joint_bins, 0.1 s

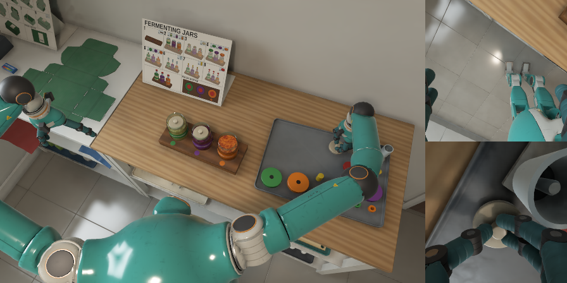R joints 56 92 -69 59 -71 73 -33, 385 -679 33, 0 1 -100, -98 -18 0, 5, tips 0 -12 144, 12 8 145, -12 13 146. L joints 113 80 -69 102 -63 109 -38, 397 272 341, 0 0 -100, 0 -100 0, 126, tips 0 75 145, 12 -74 147, -12 -74 147. Torso joints 479. Base. Camera -73 -181 1088, 46 1 -89, -11 -99 -7

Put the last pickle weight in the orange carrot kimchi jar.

131 132 129 134 127 132 131 0 128 128 128 128 129 128 128 128 128 128 128 128 128 128 128 128 255 128 128 128 128 128 128 128 128 128 128 128 128 128
